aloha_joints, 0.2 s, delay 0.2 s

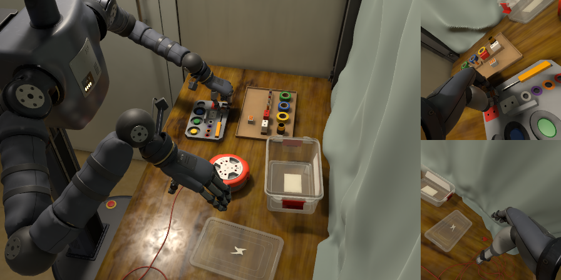R joints 49 61 -23 123 62 -98 40, 489 -312 383, 0 0 -100, 100 0 0, 96, tips 15 -12 123, 21 106 124, 4 106 125, -13 107 122, -28 104 102. L joints -16 52 -12 112 21 -46 37, 425 359 32, 4 0 -100, -100 -3 -4, 6, tips 16 -31 124, 16 -60 126, 6 -45 62, -10 -43 56, -22 -42 50. Torso joints 745. Base. Camera 646 -854 1123, -16 68 -72, 98 19 -4
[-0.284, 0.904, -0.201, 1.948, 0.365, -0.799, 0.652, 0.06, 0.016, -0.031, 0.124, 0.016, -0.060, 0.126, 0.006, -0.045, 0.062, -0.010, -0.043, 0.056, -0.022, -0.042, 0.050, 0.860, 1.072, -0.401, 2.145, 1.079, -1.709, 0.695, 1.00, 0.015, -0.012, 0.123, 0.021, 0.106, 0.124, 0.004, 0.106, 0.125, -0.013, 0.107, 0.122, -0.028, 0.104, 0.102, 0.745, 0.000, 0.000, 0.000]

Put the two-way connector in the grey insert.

[-0.285, 0.906, -0.199, 1.952, 0.365, -0.802, 0.653, 0.12, 0.016, -0.027, 0.125, 0.015, -0.064, 0.126, 0.006, -0.045, 0.062, -0.010, -0.043, 0.056, -0.022, -0.042, 0.050, 0.860, 1.072, -0.401, 2.145, 1.079, -1.709, 0.695, 1.00, 0.015, -0.012, 0.123, 0.021, 0.106, 0.124, 0.004, 0.106, 0.125, -0.013, 0.107, 0.122, -0.028, 0.104, 0.102, 0.745, 0.000, 0.000, 0.000]
